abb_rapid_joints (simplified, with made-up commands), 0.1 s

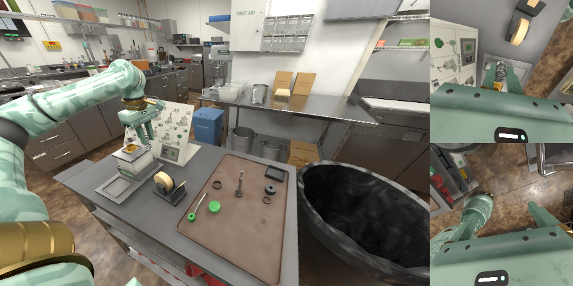R joints 19 137 -10 110 163 -93 35, 355 -446 297, 0 0 -100, 0 -100 0, 110. L joints 132 84 -108 101 144 -131 -18, 410 489 214, 1 -1 -100, -99 -12 -1, 23. Torso joints 292. Base. Head 31 34. Camera 160 46 496, 71 43 -56, 52 -85 0
T_ROB_R: MoveAbsJ [18.9,136.7,-10.3,110.3,162.7,-93.3,34.7], v10, fine, tool0;
T_ROB_R: g_MoveTo 110.0;
T_ROB_L: MoveAbsJ [132.4,83.6,-107.6,101.3,144.3,-130.6,-17.7], v10, fine, tool0;
T_ROB_L: g_MoveTo 23.2;
Set_torso [291.6];
Set_base [0.0,0.0,0.0];
Set_head [31.5,34.0];

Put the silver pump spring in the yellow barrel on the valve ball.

T_ROB_L: MoveAbsJ [131.6,86.2,-105.7,93.0,143.3,-134.8,-25.8], v400, fine, tool0;
T_ROB_L: g_MoveTo 19.3;
Set_head [31.3,34.0];
